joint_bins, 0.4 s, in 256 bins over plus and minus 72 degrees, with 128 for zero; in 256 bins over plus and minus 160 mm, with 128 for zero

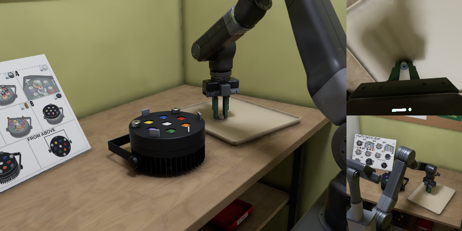R joints 16 43 79 0 58 18, 557 -209 24, 0 0 -100, -55 -83 0, 22. Torso joints 401. Base. Camera -49 677 414, 64 -69 -34, -74 -67 -4

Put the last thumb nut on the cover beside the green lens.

128 126 127 128 130 128 0 128 128 128 128
